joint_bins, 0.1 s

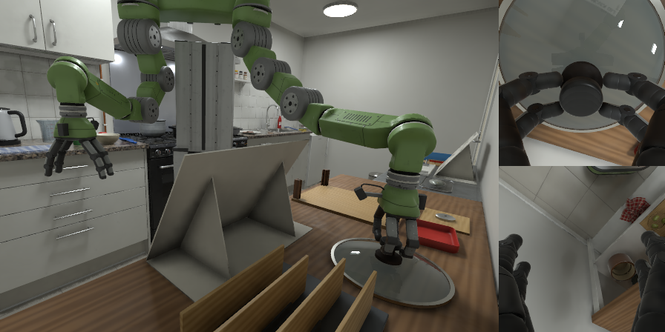R joints 10 -39 71 82 120 148 20, 384 -251 1002, 0 0 -100, 0 100 0, 126, tips 18 -74 147, 18 74 147, -18 74 147, -18 -74 147. L joints 37 44 2 39 148 103 97, 532 542 899, 0 0 -100, -97 24 0, 38, tips 19 28 130, 18 -27 130, -18 -27 130, -18 27 130. Torso joints 838. Base. Camera 1047 226 1192, -97 -1 -22, -2 100 4

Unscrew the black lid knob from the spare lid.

128 128 128 128 128 128 128 255 128 128 128 128 128 128 128 128 128 128 128 128 128 128 130 125 129 127 82 79 128 128 128 128 128 128 128 129 128 128 128 128 128 128 128 128
